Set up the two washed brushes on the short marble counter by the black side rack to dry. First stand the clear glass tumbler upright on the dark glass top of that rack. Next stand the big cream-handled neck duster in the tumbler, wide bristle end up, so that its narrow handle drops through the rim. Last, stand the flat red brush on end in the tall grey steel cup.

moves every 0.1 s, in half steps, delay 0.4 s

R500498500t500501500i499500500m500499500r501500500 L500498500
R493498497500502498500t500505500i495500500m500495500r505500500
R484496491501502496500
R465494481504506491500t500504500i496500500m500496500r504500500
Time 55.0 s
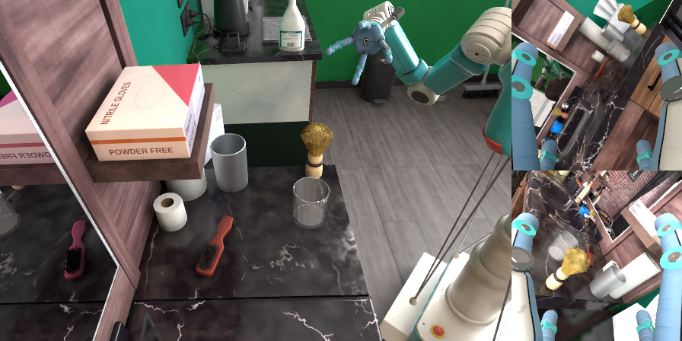C543 R560589450454509412412503547126t500427623i572500623m500572623r428500623e632639497 L637592317411512544545512588126t500573623i573500623m500427623r427500623e725645306

R444492469507512484500t500504500i496500500m500496500r504500500
R427490456508516480500
R419488444509520476500t500503501i494500501m500494501r506500501
R418488432509522474500t500512502i480500502m500480502r520500502
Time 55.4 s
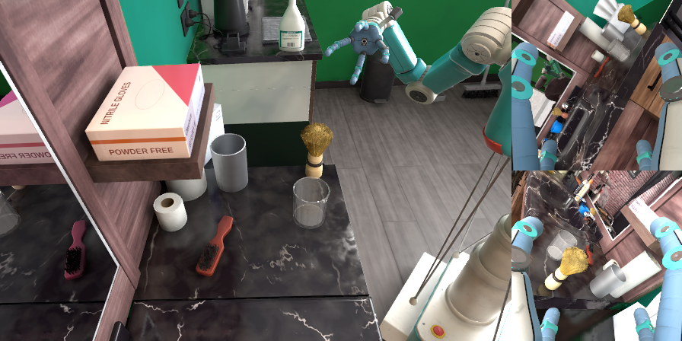C543 R557589449453511412412505548122t500432623i568500624m500568624r432500624e631638497 L637592317411512544545512588126t500573623i573500623m500427623r427500623e725645306

R426488424506524472500t500503501i495500501m500495501r505500501
R439490417506526472500t500510501i485500501m500485501r515500501
R451492412506526472500t500494498i511500498m500511498r489500498
R466498409506526470500i510500498m500510498r490500498
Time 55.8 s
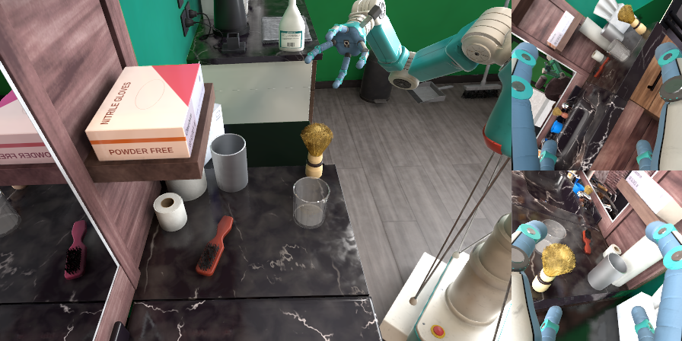C543 R541588438445525420421515559114t500436624i563500624m500563624r437500624e617629504 L637592317411512544545512588126t500573623i573500623m500427623r427500623e725645306

R482502406504526471500
R496504405502526473500
R506506403502526473500
R510508420501524477500
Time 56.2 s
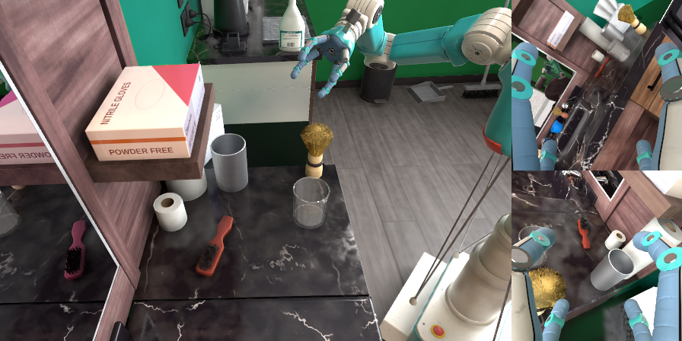C543 R528587420439541432437527573101t500441625i555500625m500555625r445500625e594612505 L637592317411512544545512588126t500573623i573500623m500427623r427500623e725645306

R511508447501518484500
R512506461499512488500
R512506461499510488500e481416469
R510506461501510487500e485412466
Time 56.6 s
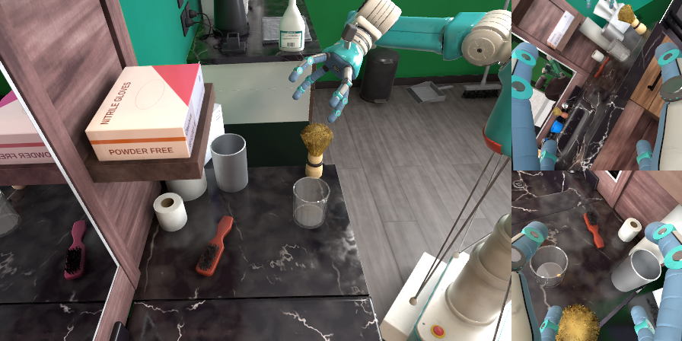C543 R527589402437554444456535583114t500436623i563500624m500563624r437500624e573592496 L637592317411512544545512588126t500573623i573500623m500427623r427500623e725645306

R509508467502512489500e482446465
R509510474500512490500e476490462
R509512474500510490500e468528456
R510512471500510490500e465546452
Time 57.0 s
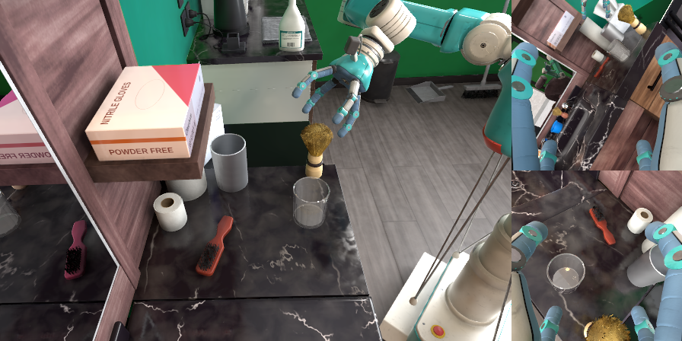C543 R529591391437562453471538588114t500436623i563500623m500564623r437500623e566573488 L637592317411512544545512588126t500573623i573500623m500427623r427500623e725645306

R512512471500512490500e468544445
R513520466501518484500
R513534465501524477500
R509544474501528477500
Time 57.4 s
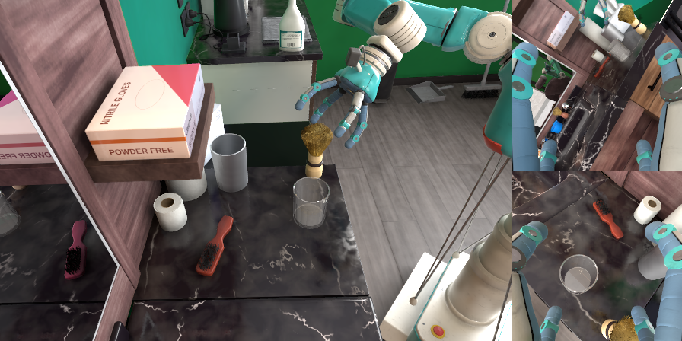C543 R531594385438567459482539590114t500436623i564500623m500564623r436500623e561569480 L637592317411512544545512588126t500573623i573500623m500427623r427500623e725645306

R504550491499530478500
R499550506500528480500
R495550515500524482500
R492538512499516486500
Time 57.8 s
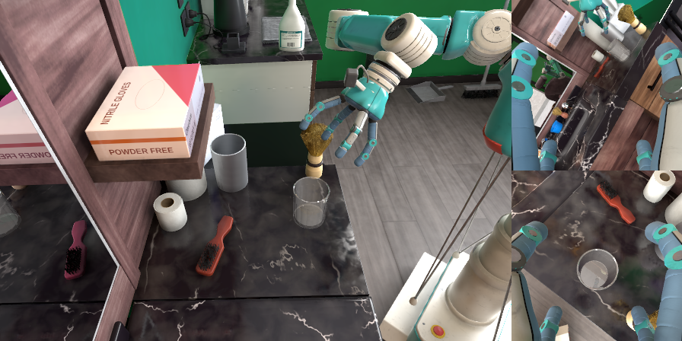C543 R533600378442575468502540592114t500436623i564500623m500564623r436500623e554579465 L637593317411512544545512588126t500573623i573500623m500427623r427500623e725645306

R493522508498510492500
R497510505
hold
R502498500500500500500
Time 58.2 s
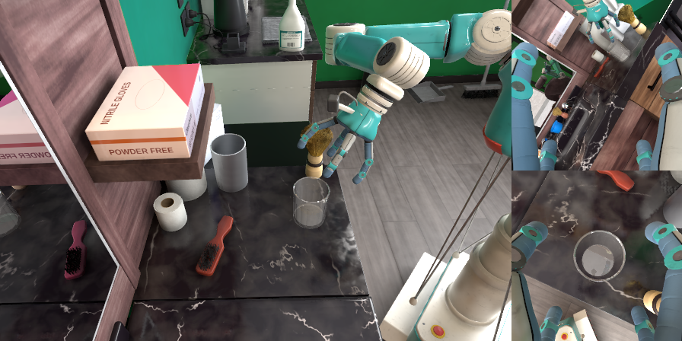C543 R533612379449583479525538589114t500436623i564500623m500564623r436500623e552586460 L637592317411512544545512588126t500573623i573500623m500427623r427500623e725645306

hold
Rt500501500i499500500m500499500r501500500
R494504499
R487514497
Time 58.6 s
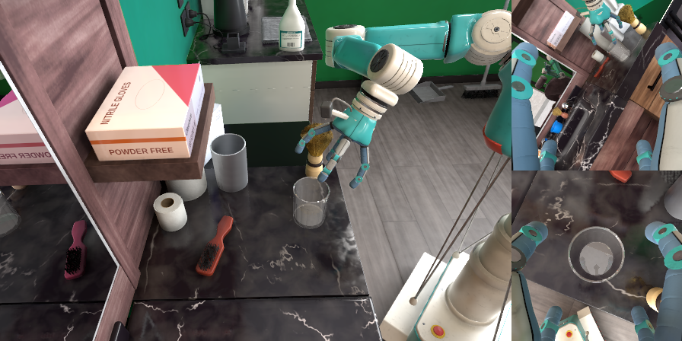C543 R532614380450584480529538588114t500436623i564500623m500564623r436500623e553587460 L637592317411512544545512588126t500573623i573500623m500427623r427500623e725645306

R478530490
R471546488
R476554491
R485554495
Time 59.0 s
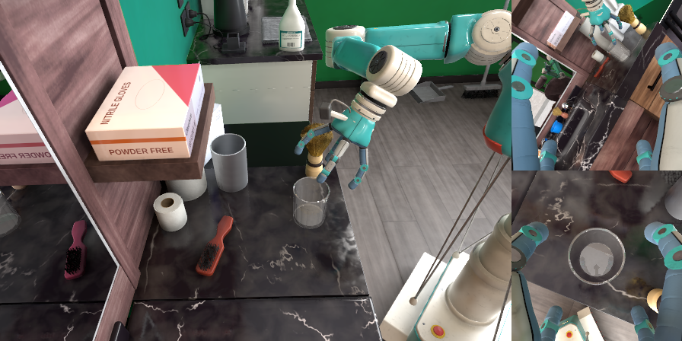C543 R532615380450584480529538588113t500437623i563500623m500563623r437500623e553587460 L637592317411512544545512588126t500573623i573500623m500427623r427500623e725645306

R496552499
R500550500t500503500i497500500m500497500r503500500
R500540500t500505500i496500500m500496500r504500500
R500528500i496500500m500496500r504500500
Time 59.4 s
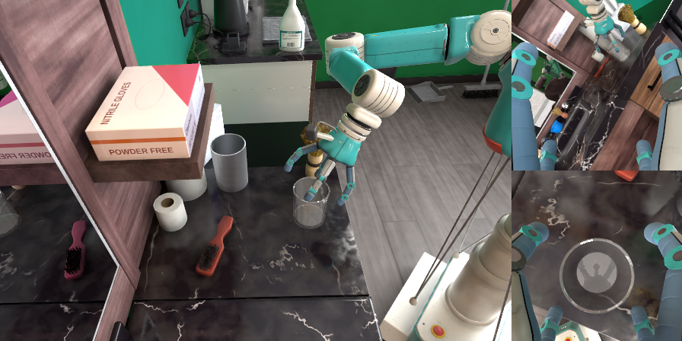C543 R526626377450584480529538588112t500437623i563500623m500563623r437500623e553592459 L637593317411512544545512588126t500573623i573500623m500427623r427500623e725645306

R500514502t500503500i496500500m500496500r504500500
Rt500502500i496500500m500496500r504500500
Rt500502500i496500500m500496500r504500500
Rt500503500i496500500m500496500r504500500
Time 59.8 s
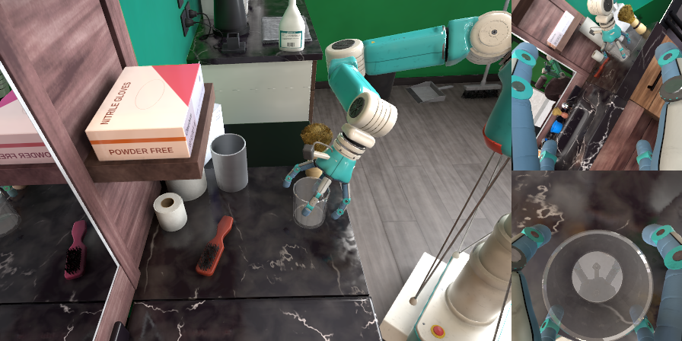C543 R525636377450584480529538588107t500440623i560500623m500560623r440500623e554597459 L637592317411512544545512588126t500573623i573500623m500427623r427500623e725645306

Rt500503500
Rt500501500i497500500m500497500r503500500
Rt500508501i486500500m500486500r514500500
R502494502t500501500i497500500m500497500r503500500
Ri502500500m500502500r498500500
Ri507500500
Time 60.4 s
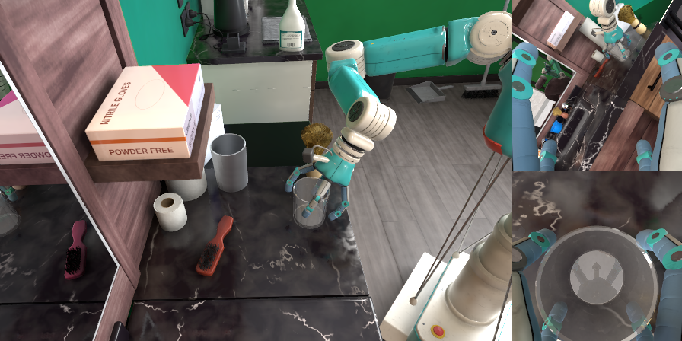C543 R525637377450584480529538588096t500445623i554500623m500554623r446500623e555598460 L637592317411512544545512588126t500573623i573500623m500427623r427500623e725645306

hold
hold
Rt500507500i496500500m500496500r504500500
Rt500508500
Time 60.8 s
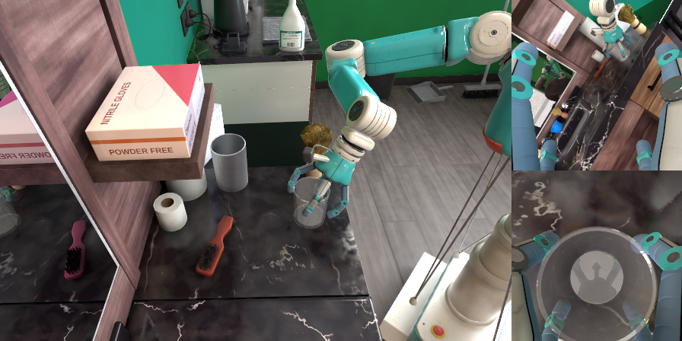C543 R525637377450584480529538588090t500447623i550500624m500550624r450500624e555598460 L637592317411512544545512588126t500573623i573500623m500427623r427500623e725645306

hold
Rt500498500i496500500m500496500r504500500
Ri496500500m500496500r504500500
Ri496500500m500496500r504500500
Ri495500500m500500499r505500500
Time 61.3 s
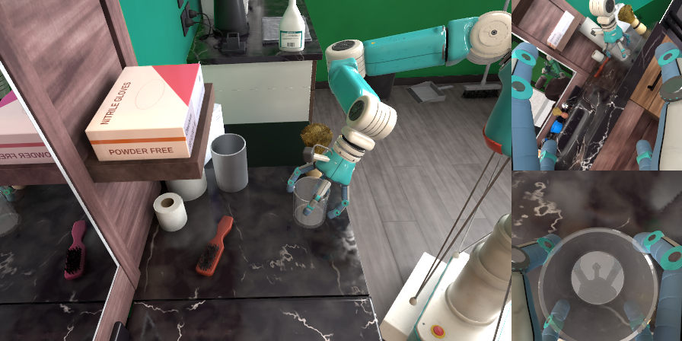C543 R525637377450584480529538588085t500452623i550500623m500550623r450500623e555598460 L637592317411512544545512588126t500573623i573500623m500427623r427500623e725645306

R500496500i501500500m500501500r505500500
Rr501500500
Rt500509500i489500499m500488500r511500499
Rt500518498i476500495m500475496r523500495
Rt500524496i466500491m500466491r533500490
R502492502
R500484502t500517497m500468490r532500490
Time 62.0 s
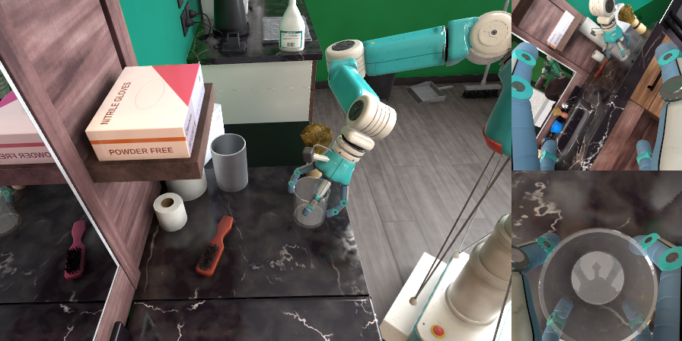C543 R525637377450584480529538588086t500449623i548500623m500548623r455500624e555598460 L637592317411512544545512588126t500573623i573500623m500427623r427500623e725645306

R496464499500502500500t500515498i468500491m500467490
R489438498500504500500i468501491r532501490
R478416501500506502500i469501492m500469491r532501490
R464404506500508502500i470501492r532501490
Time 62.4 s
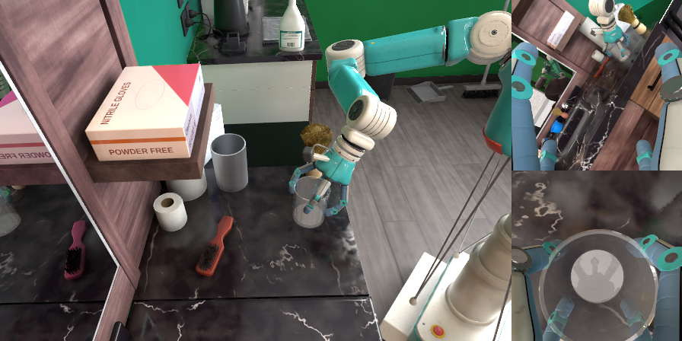C543 R525636377450584480529538588074t500457622i544500623m500544623r458500623e554598459 L637593317411512544545512588126t500573623i573500623m500427623r427500623e725645306

R457404517500510500500i470501492r532501490
R453410537500512500500i470502492r532502490
R455424557500512500500i470502492m499469491r532502490
R459440576498512500500i470502492m499469491r532502490
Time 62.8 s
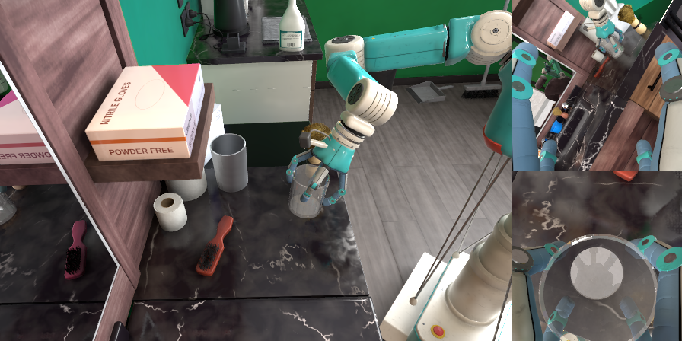C543 R522625377449584482531538587072t500458622i543500623m500543623r458500623e553593458 L637592317411512544545512588126t500573623i573500623m500427623r427500623e725645306

R462454592498512500500i470502492m499469491r532502490
R468470601500512500500i470503492m499469491r532503490
R477484603500512500500i470503492m499469491r532503490
R482494608500512502500i470503492m499469491r532503490
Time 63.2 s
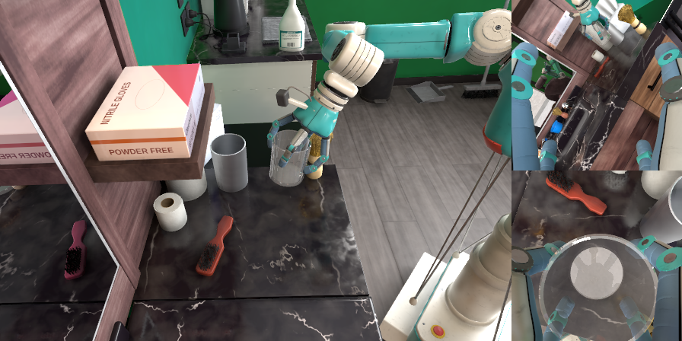C543 R512607384448584486539537584072t500458622i543500623m500543623r458500623e552583459 L637593317411512544545512588126t500573623i573500623m500427623r427500623e725645306

R491502602500512502500i470503492m499469491r532503490
R500510588500510502500i470504492m499469491r532504490
R504516579500508502500i470504492m499469491r532504490e575354517
R512528577502508500500i470504492m499469491r532504490e567376496
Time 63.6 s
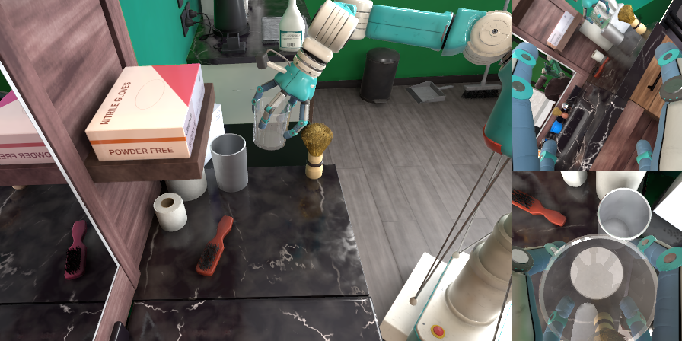C543 R505601405447585490546538580072t500458622i543500623m500543623r458500623e558573476 L637593317411512544545512588126t500573623i573500623m500427623r427500623e725645306

R517542588500512500500i470504492m498469491r532504490e558412496
R524560585500512500500i470505491m498469490r532504489
R530568573500512500500i470505491m498468490r532505489
R533576560500512500500i470505491m498468490r532505489
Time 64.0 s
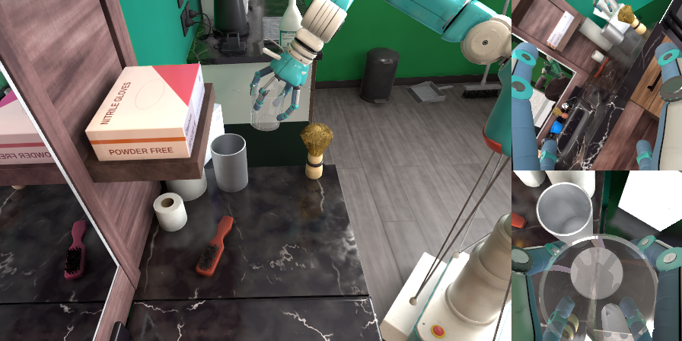C543 R504605424446584495551538577072t500458622i543500623m500543623r458500623e573548486 L637592317411512544545512588126t500573623i573500623m500427623r427500623e725645306

R533582550500512502500i470505491m498468490r532505489
R529580541500512500500i470505491m498468490r532505489
R523570530500510500500i470505491m498468490r532505489
R516552517i470505492m498468490r532505490
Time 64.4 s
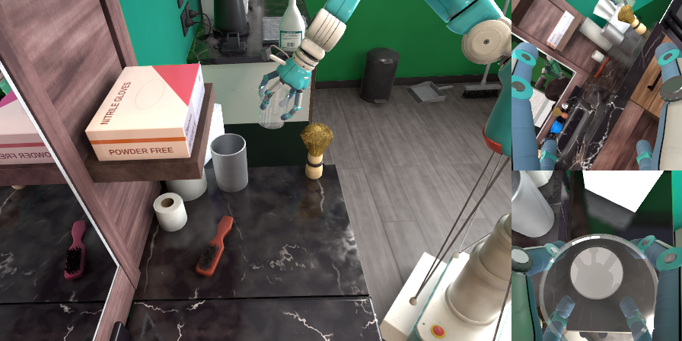C543 R508615440446584499558538572072t500458622i543500623m500543623r458500623e582534485 L637592317411512544545512588126t500573623i573500623m500427623r427500623e725645306

R510532508500504500500i470505492m498468490r532505490
R505514503t500513499i470506492m498467490r532505490
Ri470506491m498467489r532506489
Ri470506491m498467489r532506489
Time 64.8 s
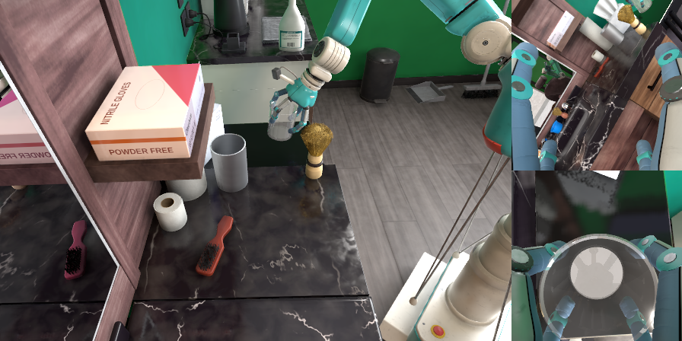C543 R515635451446584504564538566072t500458622i543500623m500543623r458500623e579539487 L637592317411512544545512588126t500573623i573500623m500427623r427500623e725645306

R502496500t500513498i470506492m498467489r532506489
Ri470506492m498467489r532506489
R502498500502500498500i470506492m498467489r532506489
R500500500501500494500i471506492m498467489r532506489
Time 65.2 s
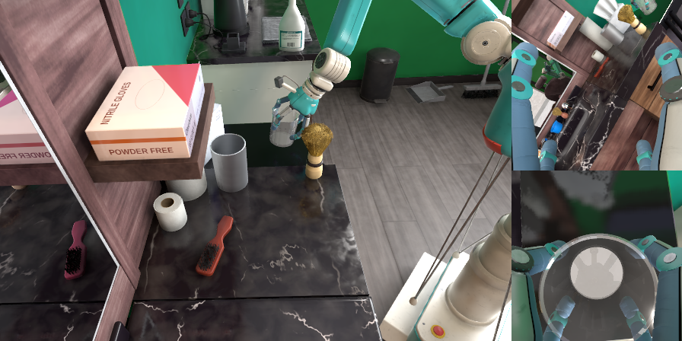C543 R516640452446584504565538565072t500458623i543500623m500543623r458500623e577542487 L637592317411512544545512588126t500573623i573500623m500427623r427500623e725645306

R500506500502500489500i471506492m498467490r532506489
R500510500503500485500i471506492m498467490r532506489
R500512500501500487500t500512498i471507492m498467489r533506489
R500512498500500492500t500510499i474505494m498472492r529505492
R502510500t500504500i489503499m499488498r512503498
